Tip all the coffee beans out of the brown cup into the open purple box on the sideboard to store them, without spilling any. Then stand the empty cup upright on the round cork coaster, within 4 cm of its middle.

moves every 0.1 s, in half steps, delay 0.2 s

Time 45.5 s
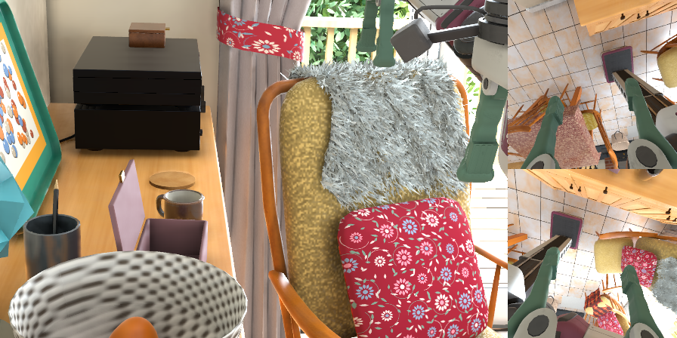C519 R547556544500600500491500600100e567529592 L550556397500600500492500600100e602497368

hold
R500504500 L500504500
R500512500e500512500 L500512500e500512500
R500524500e500526500 L500524500e500528500
R500536500e500536500 L500536500e500538500
R500546500e500542500 L500546500e499542498
R500552500e500546500 L500552500e497546497
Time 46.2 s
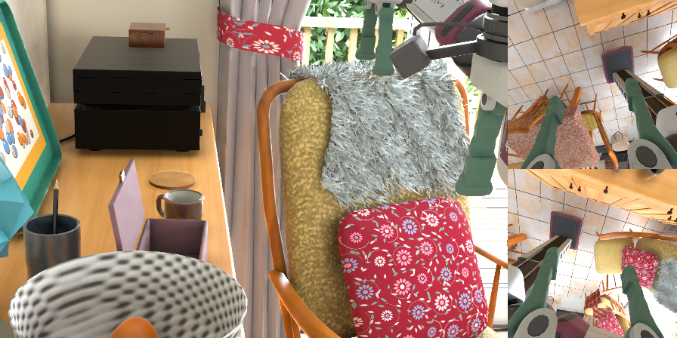C519 R547560544500600500491500600100e567532592 L550560397500600500492500600100e602500368

R501548502e500546500 L500548500e499544498
R501546502e500544500 L500544500e500544500
R501542502e500542500 L500542500e500542500
R502544501e500542500 L500544500e500544500
R502546499e500544500 L500544500e499544498
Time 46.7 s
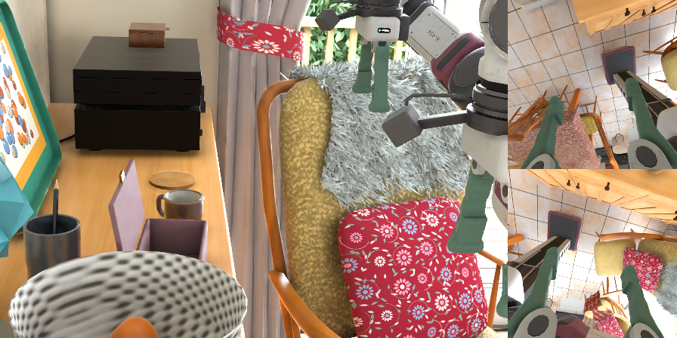C519 R547573544500600501491499600100e567544592 L550574397500600500492500600100e602512367

R500542500e498544501 L500542500e500544500
R501540502e498542501 L500542500e500542500
R501544502e500544500 L500544500e500544500
R501546502e500544500 L500544500e499544498
R500544500e500544500 L500544500e500544500
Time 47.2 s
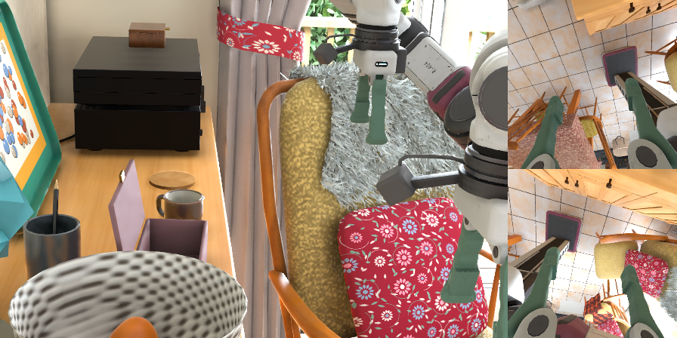C519 R547586544500600501491499600100e567557592 L550586397500600500492500600100e602525367

R500538500e500540500 L500538500e502542501
R501526502e502534499 L500526500e503534503
R502514501e500518500 L500512500e503520503
L502504499
hold
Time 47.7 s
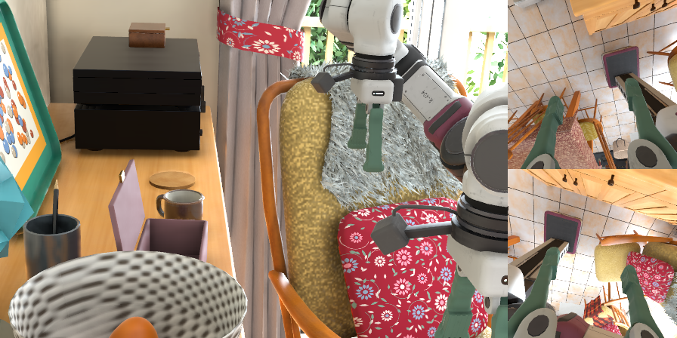C519 R547596544500600500491500600100e567568592 L550596397500600500492500600100e602536368

hold
hold
hold
R492502502501502502500
R485504505501504504500
R481504506501504504500e511496501
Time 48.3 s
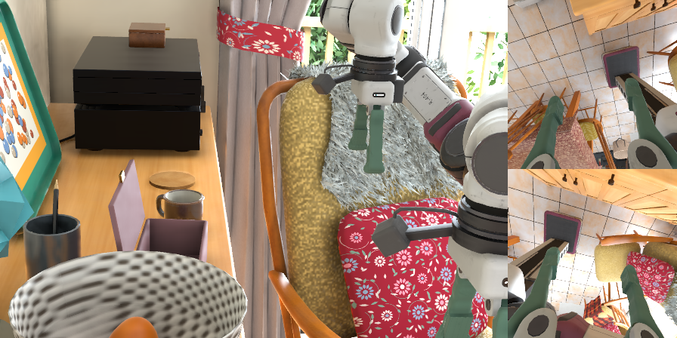C519 R547596544500600500491500600100e567569592 L550596397500600500492500600100e602537368

R479504506502504506500e521482502
R477504507502504506500e523486499
R479504506502504506500e518490499
R481504508502504506500e510492499
R479504506502504506500e510496499
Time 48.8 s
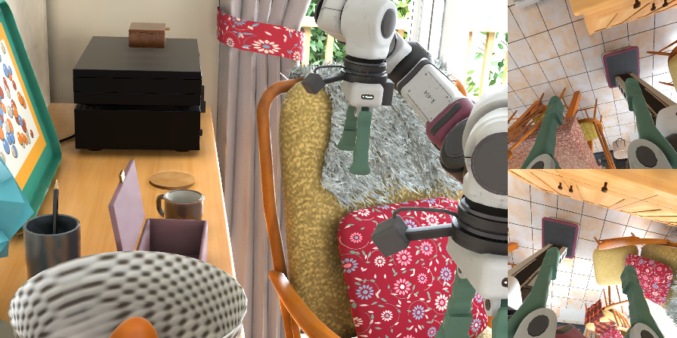C519 R542597546496600501495499600100e570567593 L550596397500600500492500600100e602537367

R464508513502508512500e504494501
R442512522503514518500e501506502
R418520533506520525500e482532503
R397526540506524534500
R387530542508526539500
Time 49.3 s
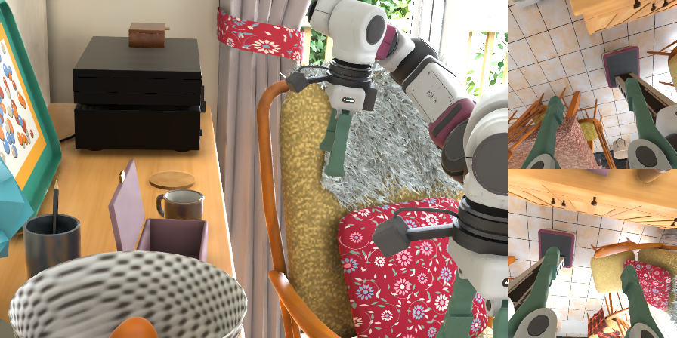C519 R533599550486599504503497600100e572566593 L550596397500600500492500600100e602537367

R389532546511528543500
R393536547513528548500
R399538545514528552500
R414538541516526552500
R429536536516524547500
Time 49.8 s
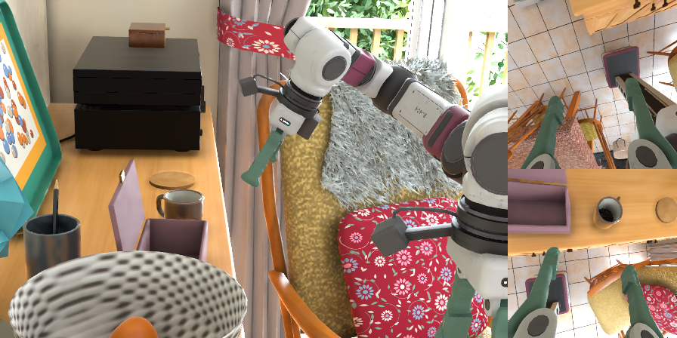C519 R503608562455587518529495595100e566579594 L550596397500600500492500600100e602537367

R450530528515518542500
R468522518512512534500
R485514511509508522500
R493508504504506513500
hold
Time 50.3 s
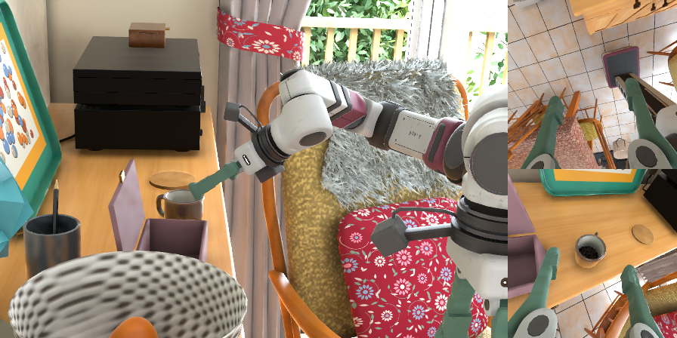C519 R486617571430560540549499587100e564596593 L550596397500600500492500600100e602537367

hold
R500500500
hold
R500502500
R493514504
R482526510
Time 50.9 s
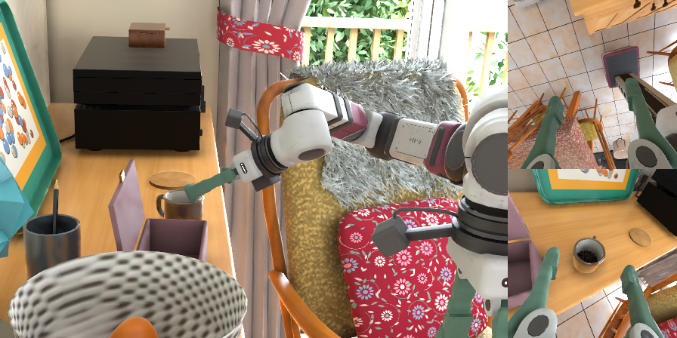C519 R485618571428555542551500586100e564599592 L550596397500600500492500600100e602537367

R466544519502500499500
R457558523
R457556523
R463544522501500502484
R476528516
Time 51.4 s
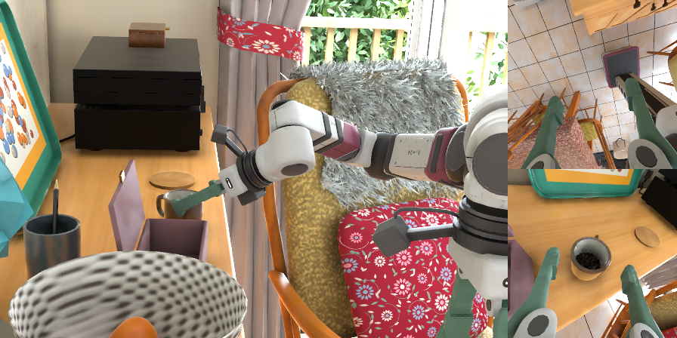C519 R478628575428555543551500586100e563609589 L550596397500600500492500600100e602537367

R486516508
R493506504
hold
hold
R500500500500500500475
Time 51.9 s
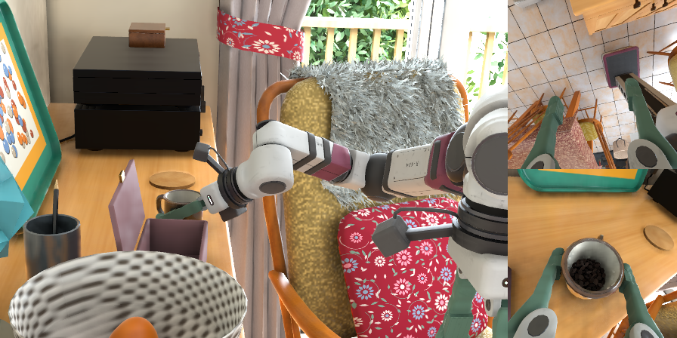C519 R472635579428554543551500586084e562616586 L550596397500600500492500600100e602537367

hold
hold
hold
hold
hold
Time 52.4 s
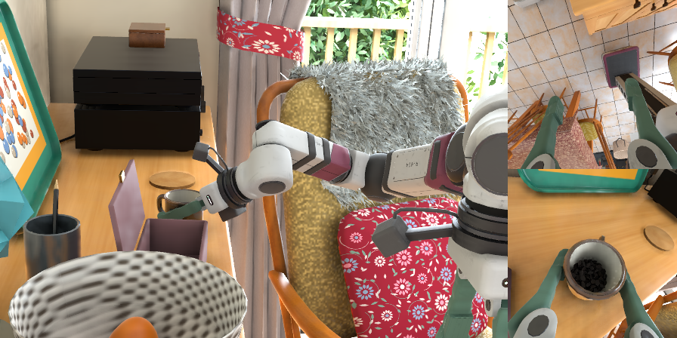C519 R471635579428554543551500586069e562616586 L550596397500600500492500600100e602537367

hold
hold
R500486500
R501470498
R500446487500496500500
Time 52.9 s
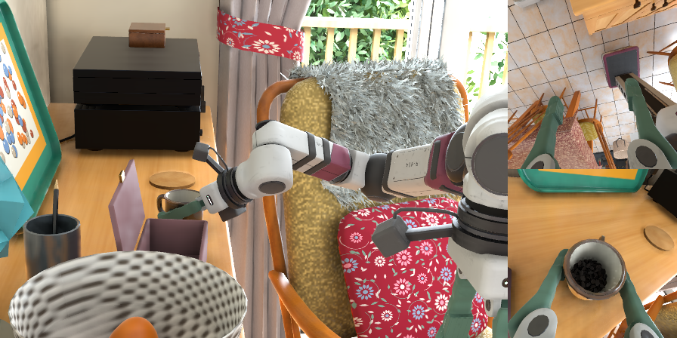C519 R471635579428554543551500586068e562616586 L550596397500600500491500600100e602537367

R502424472500492500500
R505422446500484500500
R508434424498476501500
R508450410494472500500
R510464401487472498500
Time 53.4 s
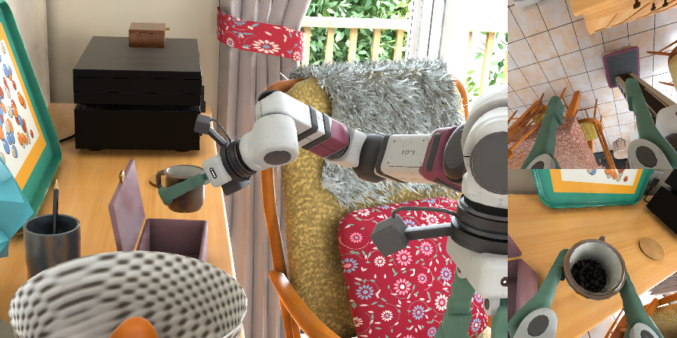C519 R472620572425555538545500589068e558607588 L550596397500600500492500600100e602537368

R510478395480474496500
R511486392473476494500 L500500500
R514490393469480493500
R513492398466484491500
R512494402466486491500
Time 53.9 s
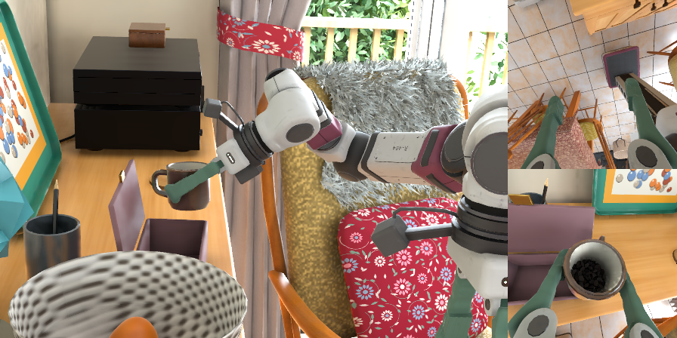C519 R475611545421561510522513597068e549607583 L550596397500600500492500600100e602537368

R513496406464490492500
R512498417466494491500
R512498429470496490500
R510498449477498492500
R506498471486498496500
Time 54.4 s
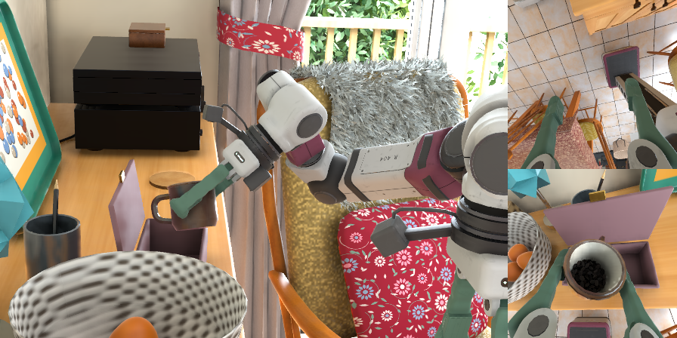C519 R479610519427565481514542590068e538614570 L550596397500600500492500600100e602537368

R503498489
R501498498498500501500
hold
hold
hold
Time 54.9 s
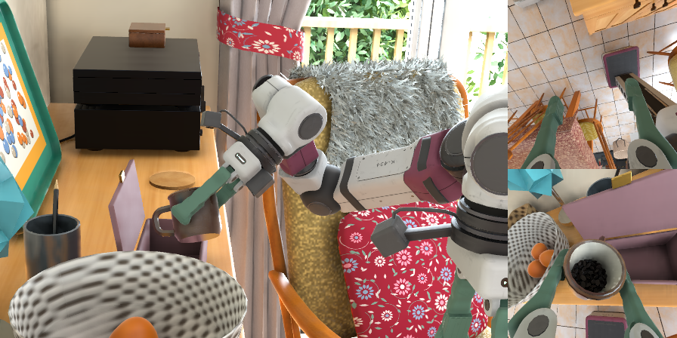C519 R480610512430565473515552584068e535616566 L550596397500600500492500600100e602537368

hold
hold
hold
hold
hold
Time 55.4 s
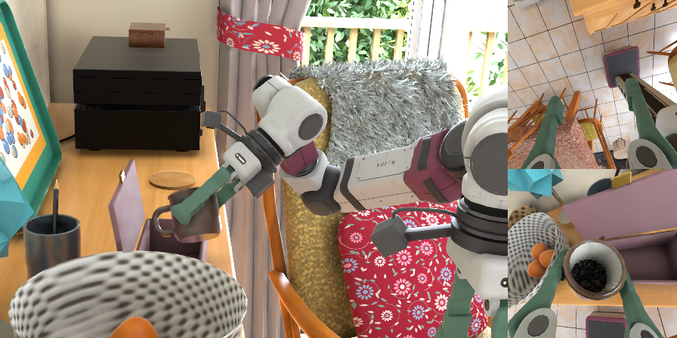C519 R480610512429565473515552584068e535616566 L550596397500600500492500600100e602537368

hold
hold
R500500500493500496500
R498500499485502492500
R496500499476504489500
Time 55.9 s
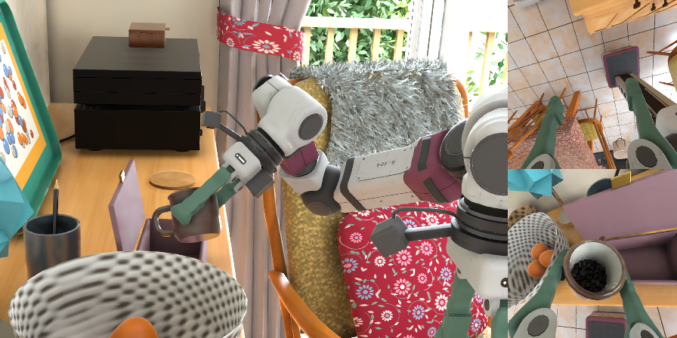C519 R480610512429565473515552584068e535616566 L550596397500600500492500600100e602537368

R493502498466506483500
R491502498461506481500
R491502498458504479500
R494502502458504477500
R495498504458504479500
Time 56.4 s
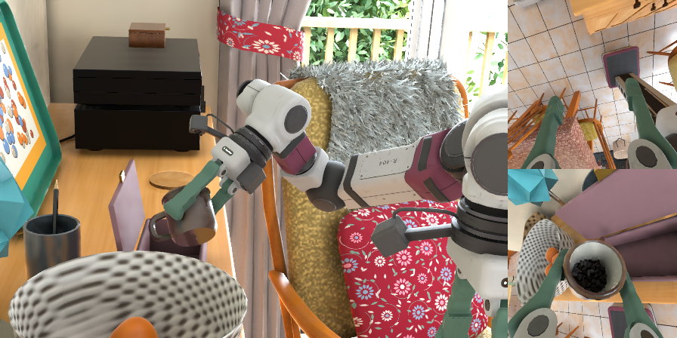C519 R478611511437566458527569568068e538615570 L550596397500600500492500600100e602537368

R497498505461504481500
R500498506465504481500
R500496506468502483500
R499496504471500486500
R497498505473500487500
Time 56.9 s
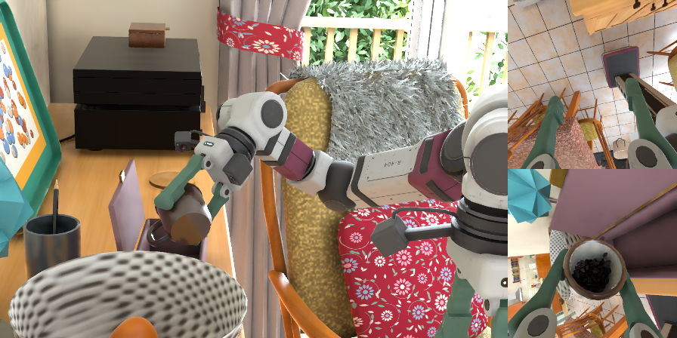C519 R477611512449557436545582537068e543617574 L550596397500600500492500600100e602537368

R498498507475500487500
R498498509477500486500
R498498509478500488500
R498498509476500489500
R498498509475500487500
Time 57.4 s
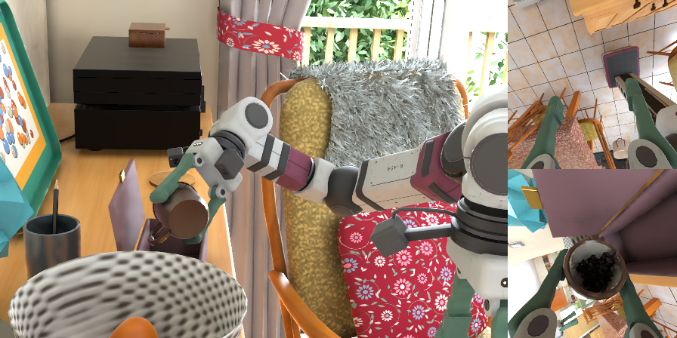C519 R476611514456546423557581516068e546620574 L550596397500600500492500600100e602537368

R497496511475500487500
R497496511478500488500
R497498509478498488500
R497498509476498489500
R497498511476500489500
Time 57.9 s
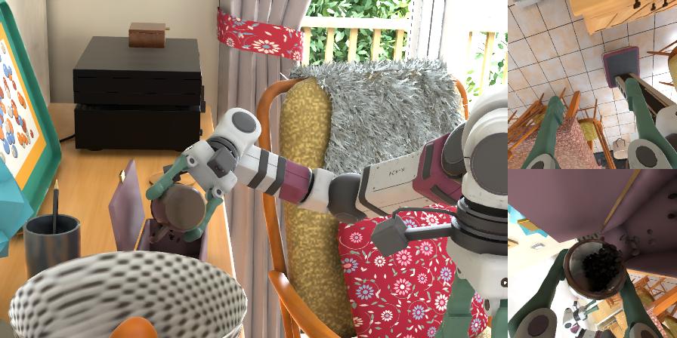C519 R475610517461532414566575498068e547622573 L550596397500600500492500600100e602537368

R497498511475500487500
R497496511476498489500
R498496509478498490500
R499498504485498492500
R499498502490498495500
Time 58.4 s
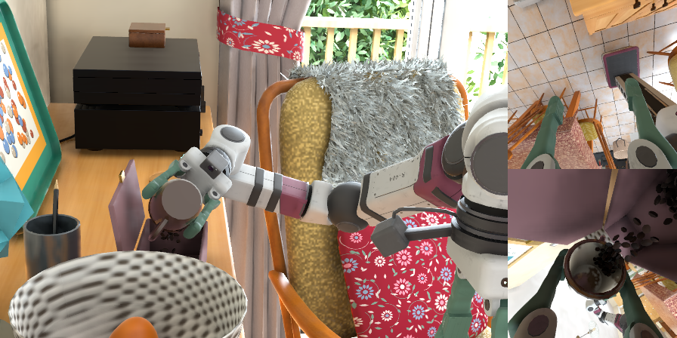C519 R474610520465515407575564482068e548626571 L550596397500600500492500600100e602537368

hold
R502498499
hold
hold
hold
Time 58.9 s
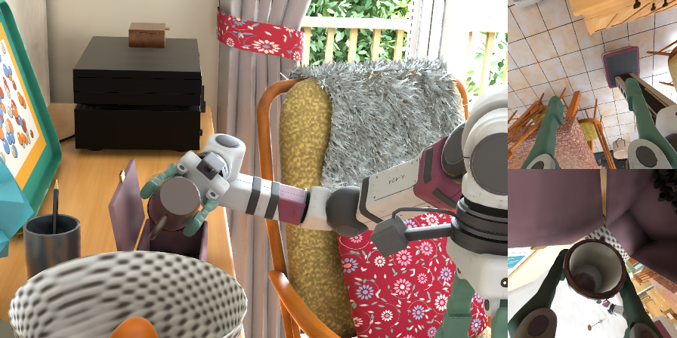C519 R473610521467508406578559478068e547627570 L550596397500600500492500600100e602537368

hold
hold
R500498500507500502500
R501498502517500507500
R502498508533500511500
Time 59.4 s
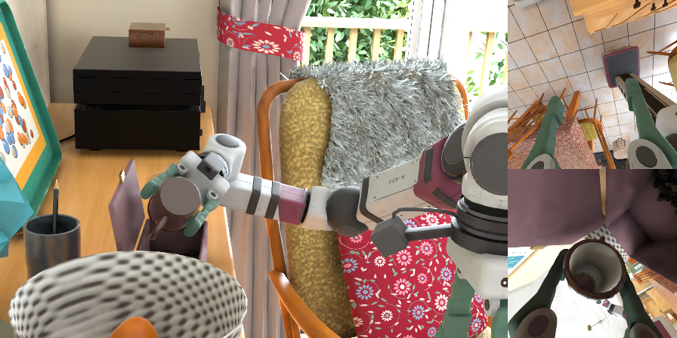C519 R473610521467508406578559478068e547627570 L550596397500600500492500600100e602537368

R505500515546500515500
R505498530554500519500
R503496545557500522500
R502496562559500522500
R503496579561500521500
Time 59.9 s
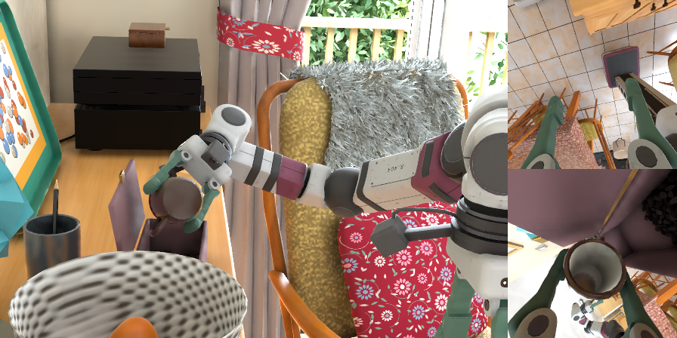C519 R474610525464536414570572501068e546618575 L550596397500600500492500600100e602537368

R502496596561500521500
R501494608560500519500
R499496620560502517500
R495498627558506514500
R494500631557508508500
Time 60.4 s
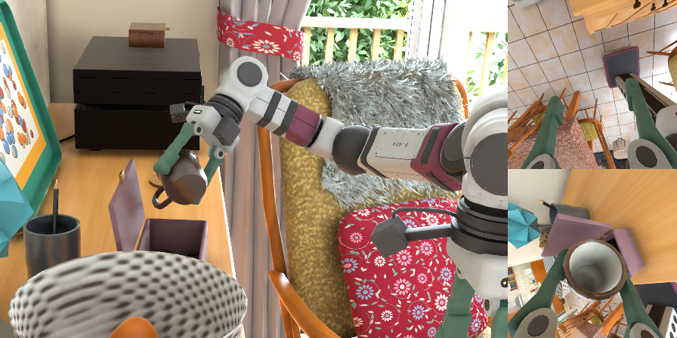C519 R474610549453569445554572544068e550602585 L550596397500600500492500600100e602537368

R492502632556512506500
R491504630554516505500
R489506631551518503500
R487508631551520503500
R487510631552524505500
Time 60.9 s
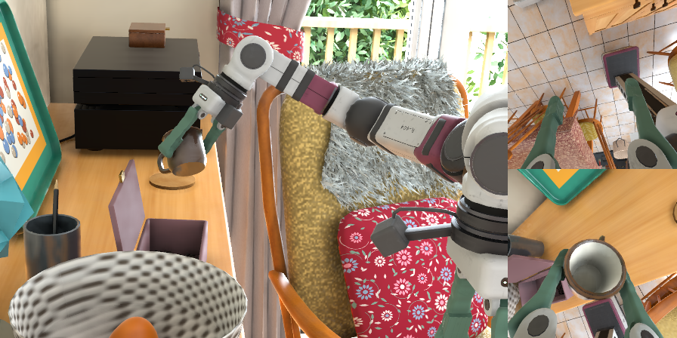C519 R471610585444582491553544572068e556591590 L550596397500600500492500600100e602537368

R485514630552526507500
R482520629553528509500
R481530623552530512500
R479540611546528513500
R483546582530520510500
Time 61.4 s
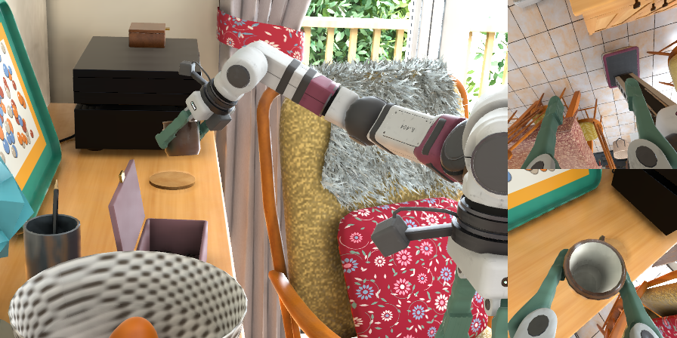C519 R467614621444571543568511572068e555592589 L550596397500600500492500600100e602537368

R488546550512510505500
R493540525
R496528507
R498516499
hold
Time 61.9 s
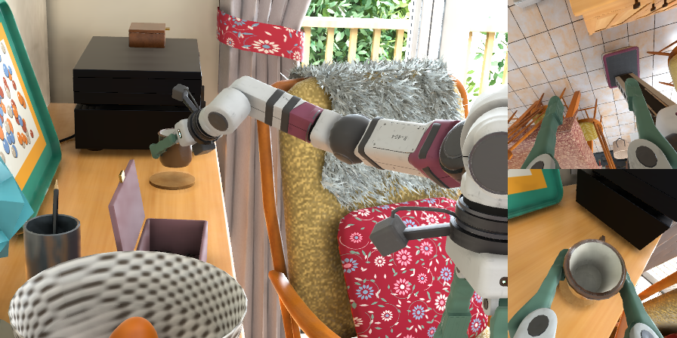C519 R463625642448555566578500562068e548599585 L550596397500600500492500600100e602537368

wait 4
R502496499
hold
hold
hold
R499506498
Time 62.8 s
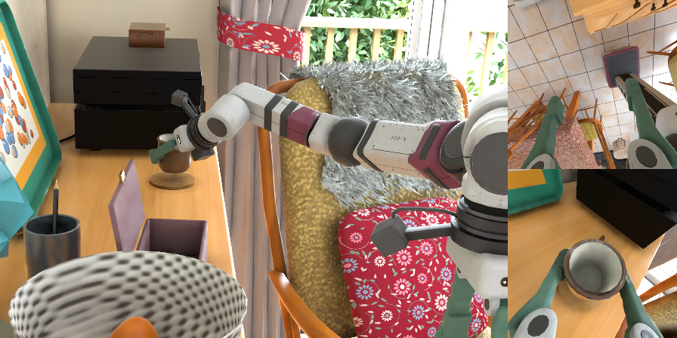C519 R462628642448555566578500562068e548600584 L550596397500600500492500600100e602537368

R498516499502502499500
R498520501
R498518501
R499512498
R501506498
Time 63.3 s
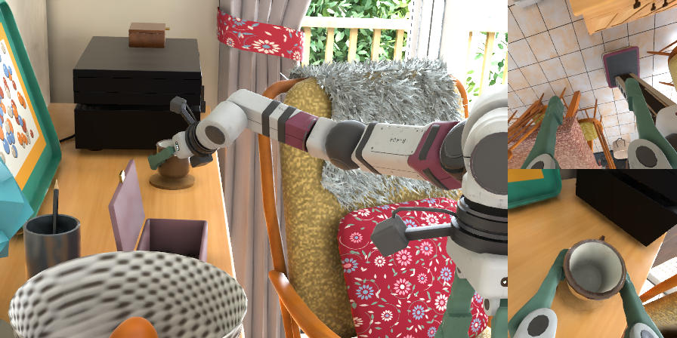C519 R462631642449554566579500561068e547601583 L550596397500600500492500600100e602537368

hold
hold
hold
R500498500500500500518
hold
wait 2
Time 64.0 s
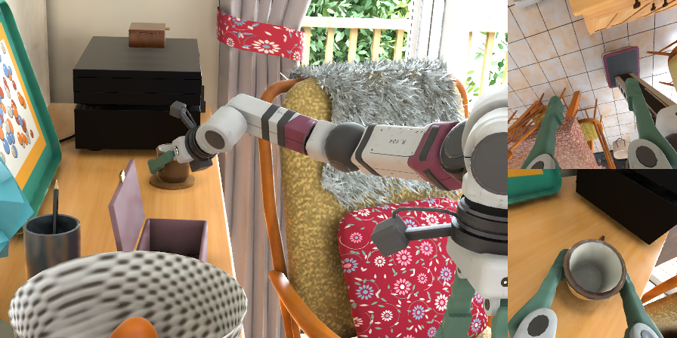C519 R462633642449554566579500561068e546602583 L550596397500600500492500600100e602537368

hold
hold
hold
hold
R502500499500500500514
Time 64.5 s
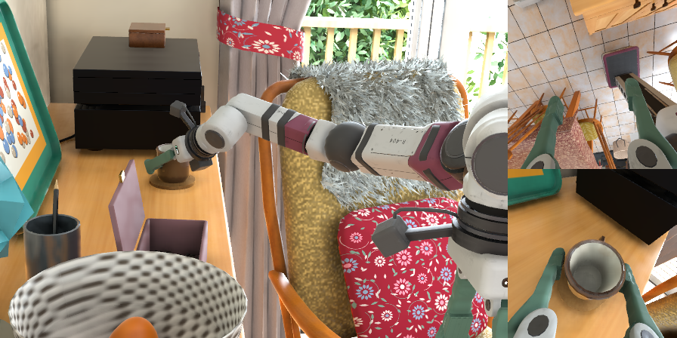C519 R462633642448554566579500561086e546602583 L550596397500600500492500600100e602537368

R503498495
R506494492
R514482485
R522470475
R527456465
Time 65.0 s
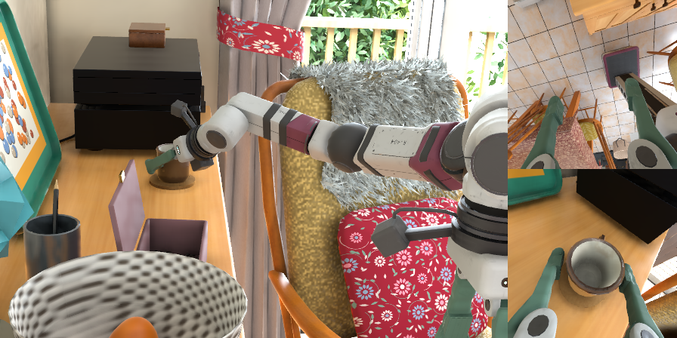C519 R463632641449554567579500561090e548602583 L550596397500600500492500600100e602537368

R532442459498498501500
R533432457
R530430460
R523442472
R514460483
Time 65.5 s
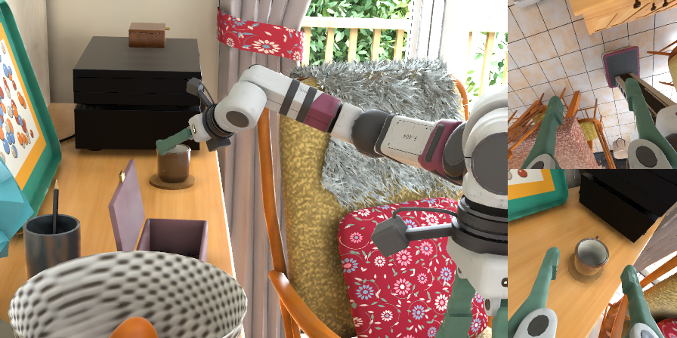C519 R471617631448554566578500562100e559598590 L550596397500600500492500600100e602537368

R506480492
hold
hold
hold
hold
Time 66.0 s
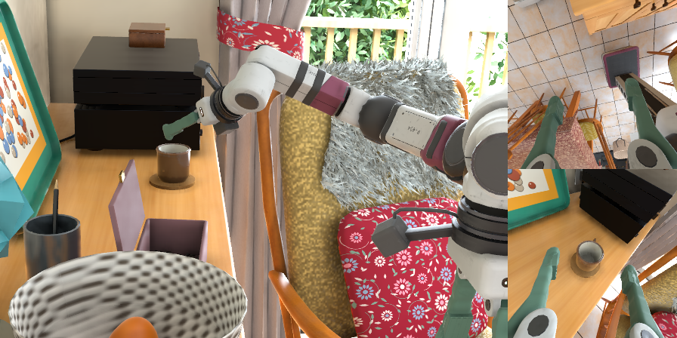C519 R474610627448554566578500562100e561592592 L550596397500600500491500600100e602537368

hold
hold
hold
hold
hold
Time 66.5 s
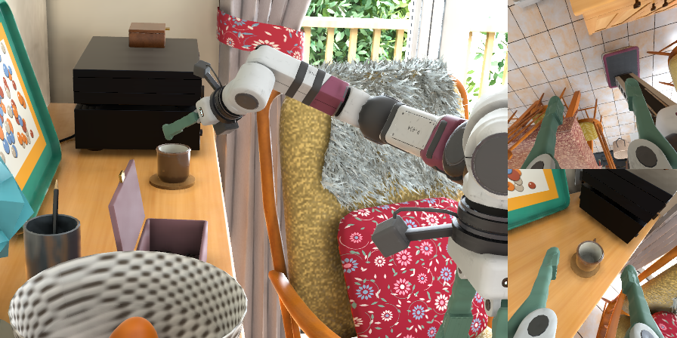C519 R474610627448554566578500562100e561592592 L550596397500600500492500600100e602537368

hold
hold
hold
hold
hold
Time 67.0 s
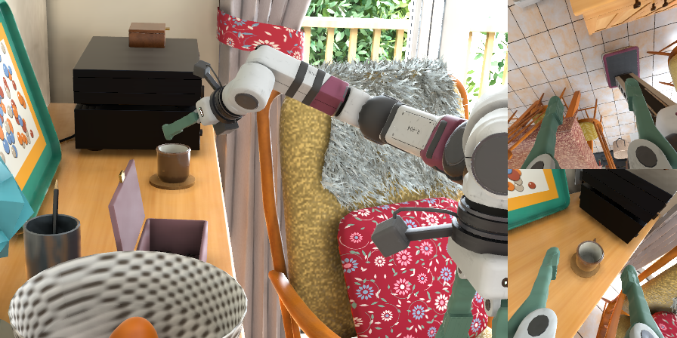C519 R474610627448554566578500562100e561592592 L550596397500600500492500600100e602537368

done
